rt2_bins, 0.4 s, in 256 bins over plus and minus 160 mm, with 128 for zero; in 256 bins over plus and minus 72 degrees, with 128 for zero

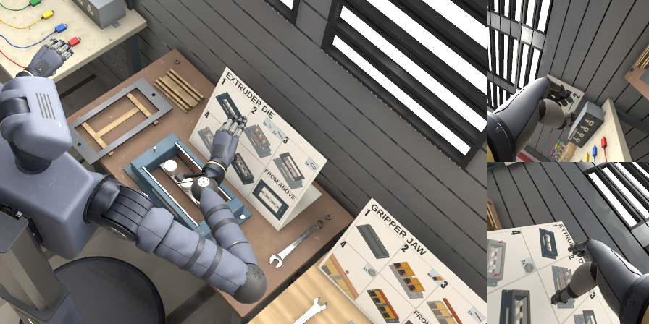R 522 -278 1047, 77 -21 -60, 63 41 66, 96, tips 15 -12 123, 21 105 124, 4 106 125, -12 107 122, -28 104 102. L 517 317 1053, 79 21 -57, -60 43 -67, 20, tips 15 -29 124, 21 -64 125, 4 -64 125, -12 -65 121, -28 -66 109. Base. Camera -397 -683 2677, 46 19 -87, 47 -88 6

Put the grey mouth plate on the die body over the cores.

0 138 159 104 138 144 129 0 128 128 128 128 128 128 128 128 128 128 128 128 128 128 128 128 128 128 128 128 128 202 128 128 128 128 128 128 128 128 128 128 128 128 128 128 128 128 128 128
